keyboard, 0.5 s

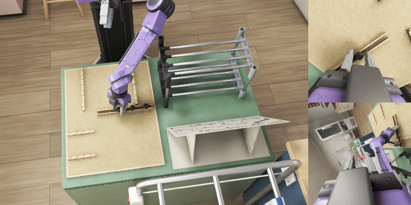R -172 944 842, -10 42 -90, 20 90 39, 32. L -148 1317 676, -9 99 -11, -77 0 63, 38. Base. Camera 1357, 1 88 47, 100 -1 0

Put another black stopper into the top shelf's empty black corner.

L> r6 x38
